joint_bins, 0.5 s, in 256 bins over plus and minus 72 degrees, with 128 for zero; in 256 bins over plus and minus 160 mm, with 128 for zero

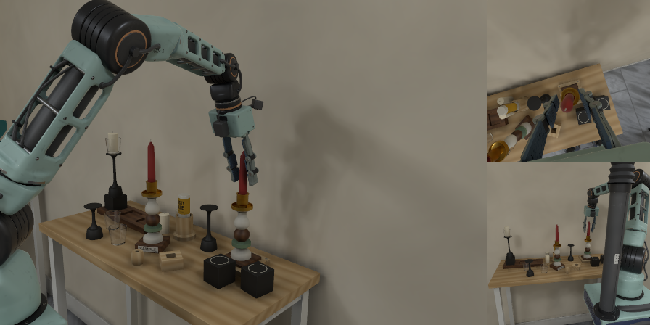R joints 40 30 57 86 -33 62 22, 617 -13 251, 30 -2 -95, -1 -100 2, 49. Torso joints 245. Base. Camera -158 -708 517, 73 65 -22, 67 -74 3

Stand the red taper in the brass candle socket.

129 125 129 127 131 131 126 103 128 128 128 128
